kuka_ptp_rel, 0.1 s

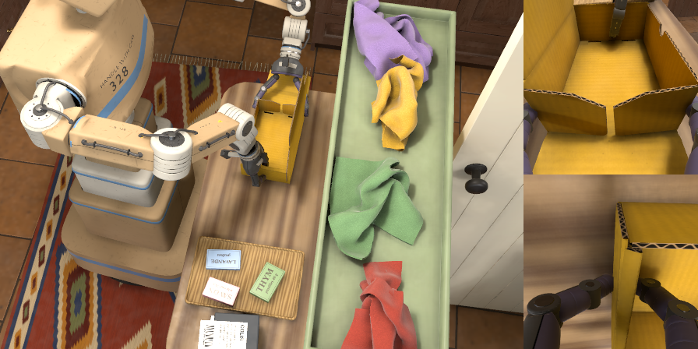R joints 92 5 -112 73 -59 -5 69, 488 -84 29, 24 10 -97, -3 100 9, 3, tips 0 -3 141, 0 16 146. L joints 57 22 -36 35 -82 14 87, 483 130 59, 6 -88 -47, -100 -7 -1, 126, tips 0 75 145, 0 -75 145. Torso joints 466. Base. Camera 696 -937 1646, -12 46 -88, 97 26 1

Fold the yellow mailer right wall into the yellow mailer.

R: PTP_REL {A1 -0.05, A2 -0.04, A3 -0.02, A4 -0.11, A5 0.04, A6 0.03, A7 -0.06}
R: GRIP(0.0)
L: PTP_REL {A1 -1.57, A2 1.41, A3 1.25, A4 5.59, A5 0.11, A6 -0.76, A7 3.31}
L: GRIP(34.8)
